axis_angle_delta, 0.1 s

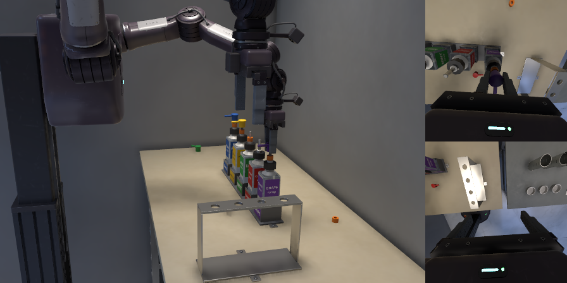R 376 -401 450, 0 0 -100, 0 -100 0, 110. L 570 -22 237, -2 -10 -100, -1 -100 10, 28. Base. Camera 131 -1174 634, 21 93 -29, 98 -22 1

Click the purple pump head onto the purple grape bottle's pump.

right position: 0.0 0.0 0.0; rotation: -0.73 0.68 -0.04 0.1
left position: 0.0 0.0 0.0; rotation: -0.74 -0.45 0.50 0.1; gripper: 4.1
base: 0.0 0.0 0.0
